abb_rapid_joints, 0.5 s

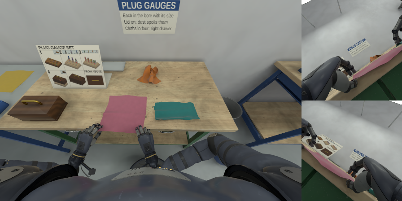R joints 31 17 -117 104 -76 -93 103, 323 67 915, 81 30 -50, 46 18 87, 18, tips 15 30 124, 24 64 125, 6 62 125, -10 40 66, -21 39 60. L joints 29 73 -115 109 -99 -86 147, 331 298 916, 83 -25 -50, -48 14 -87, 19, tips 15 -30 124, 24 -64 125, 6 -64 125, -10 -40 66, -21 -39 60. Torso joints 792. Base. Head 0 54. Camera 123 0 1494, 58 0 -81, 0 -100 0
T_ROB_R: MoveAbsJ [30.7,16.7,-116.6,104.2,-75.8,-93.2,102.9], vmax, fine, tool0;
T_ROB_R: g_MoveTo 17.5;
T_ROB_R: Set_thumb [15.1,30.2,124.4];
T_ROB_R: Set_index [23.6,63.7,125.1];
T_ROB_R: Set_middle [6.0,61.8,125.2];
T_ROB_R: Set_ring [-9.8,40.3,66.2];
T_ROB_R: Set_little [-21.5,39.2,60.0];
T_ROB_L: MoveAbsJ [28.9,73.0,-114.6,109.3,-98.9,-86.3,147.1], vmax, fine, tool0;
T_ROB_L: g_MoveTo 18.9;
T_ROB_L: Set_thumb [14.9,-29.9,124.5];
T_ROB_L: Set_index [23.7,-64.0,125.5];
T_ROB_L: Set_middle [6.1,-63.7,125.4];
T_ROB_L: Set_ring [-9.6,-40.1,66.0];
T_ROB_L: Set_little [-21.3,-39.1,59.6];
Set_torso [792.5];
Set_base [0.0,0.0,0.0];
Set_head [0.1,54.4];

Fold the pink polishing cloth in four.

T_ROB_R: MoveAbsJ [30.0,16.7,-116.9,103.2,-76.4,-93.4,103.7], vmax, fine, tool0;
T_ROB_R: g_MoveTo 2.1;
T_ROB_R: Set_thumb [15.0,38.6,124.4];
T_ROB_R: Set_index [23.6,56.1,125.2];
T_ROB_R: Set_middle [6.0,52.8,125.3];
T_ROB_R: Set_ring [-9.8,40.2,66.2];
T_ROB_R: Set_little [-21.4,39.4,59.5];
T_ROB_L: MoveAbsJ [28.2,72.2,-114.6,108.0,-99.1,-87.1,147.4], vmax, fine, tool0;
T_ROB_L: g_MoveTo 1.4;
T_ROB_L: Set_thumb [15.0,-38.7,124.5];
T_ROB_L: Set_index [23.8,-53.3,125.7];
T_ROB_L: Set_middle [6.1,-54.1,125.5];
T_ROB_L: Set_ring [-9.7,-40.2,66.0];
T_ROB_L: Set_little [-20.9,-39.1,59.6];
Set_base [0.2,0.0,0.0];
